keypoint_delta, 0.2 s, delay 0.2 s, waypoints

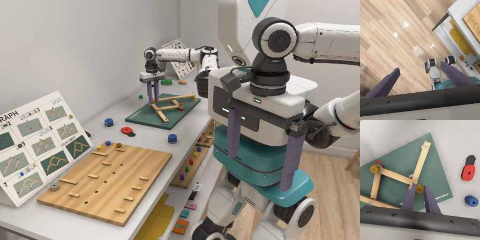R -156 559 1431, 0 100 -1, -84 -1 -55, 25. L 155 335 477, 0 100 0, -57 0 82, 128. Base. Camera 1442, -1 43 90, 100 2 0

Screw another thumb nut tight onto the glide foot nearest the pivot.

R510513522480499490523500514 L500501500500500500500499500 B499500500
